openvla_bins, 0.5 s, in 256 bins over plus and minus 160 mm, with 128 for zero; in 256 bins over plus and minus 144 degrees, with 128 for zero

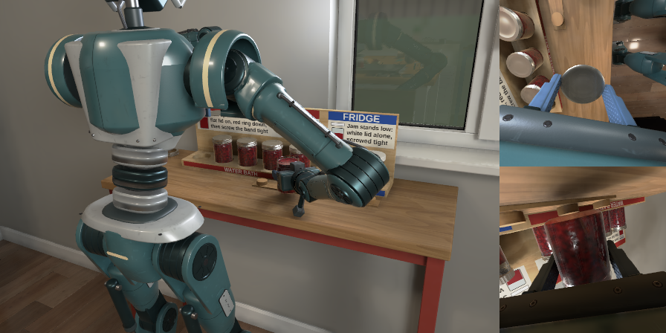R 112 17 1202, -23 -17 96, -97 14 -21, 68. L -98 -171 1217, 5 93 36, -72 28 -64, 64. Base. Camera 531, -5 -93 -36

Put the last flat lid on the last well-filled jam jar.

52 123 157 128 125 127 132 128 128 128 128 128 128 144 128 128 128
